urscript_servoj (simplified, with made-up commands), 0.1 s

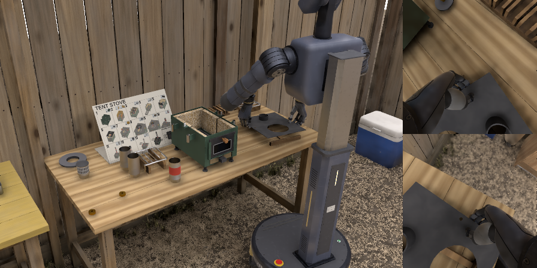R joints 47 46 -90 106 47 -68 158, 404 -153 779, 5 62 -79, 5 -79 -61, 10, tips 16 48 121, 21 75 126, 4 70 125, -12 71 122, -28 76 110. L joints 39 20 -64 80 40 -81 145, 511 50 777, 9 -62 -78, 0 -79 62, 8, tips 16 -50 121, 21 -75 126, 4 -71 126, -12 -71 122, -28 -78 109. Torso joints 780. Base. Camera -1374 1233 1836, 81 -37 -46, -42 -91 1
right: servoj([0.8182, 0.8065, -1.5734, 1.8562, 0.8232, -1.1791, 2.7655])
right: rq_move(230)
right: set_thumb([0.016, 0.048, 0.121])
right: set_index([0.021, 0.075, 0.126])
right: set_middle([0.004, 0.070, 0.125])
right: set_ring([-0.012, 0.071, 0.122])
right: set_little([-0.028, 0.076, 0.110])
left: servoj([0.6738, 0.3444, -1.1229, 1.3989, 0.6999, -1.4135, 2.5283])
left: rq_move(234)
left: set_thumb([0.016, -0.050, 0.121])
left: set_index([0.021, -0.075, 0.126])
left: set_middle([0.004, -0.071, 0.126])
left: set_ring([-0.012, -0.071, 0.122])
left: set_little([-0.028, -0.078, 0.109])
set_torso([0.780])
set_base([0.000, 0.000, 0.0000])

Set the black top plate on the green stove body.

right: servoj([0.8903, 0.7712, -1.5494, 1.8831, 0.8893, -1.2633, 2.7398])
right: rq_move(255)
right: set_thumb([0.017, 0.055, 0.118])
right: set_index([0.021, 0.068, 0.125])
right: set_middle([0.004, 0.070, 0.126])
right: set_little([-0.027, 0.071, 0.110])
left: servoj([0.7115, 0.4092, -1.0915, 1.4932, 0.7540, -1.4938, 2.5637])
left: rq_move(242)
left: set_index([0.021, -0.071, 0.125])
left: set_middle([0.004, -0.071, 0.125])
left: set_ring([-0.013, -0.072, 0.122])
left: set_little([-0.028, -0.073, 0.109])
set_base([0.000, 0.000, 0.0003])
